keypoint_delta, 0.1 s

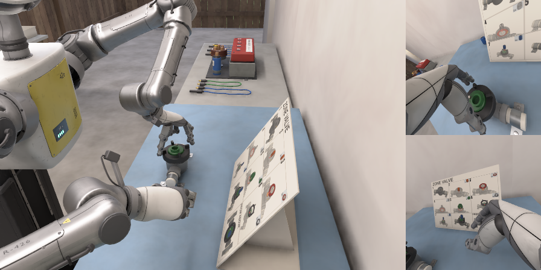R -67 486 527, 14 64 75, 98 0 -19, 16, tips 15 28 134, 17 74 135, 7 47 80, -11 44 71. L -100 541 818, -2 100 2, -77 0 -64, 103, tips 9 8 133, 25 -110 136, 7 -111 135, -11 -43 71. Base. Camera 637, -1 52 85, 100 2 0

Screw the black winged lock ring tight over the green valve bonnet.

R500500500500500500500500500t500501500i500499500m500500500r500500500 L502501502548499457447499539t500501500i500500500m500501500r500500500 B500500500
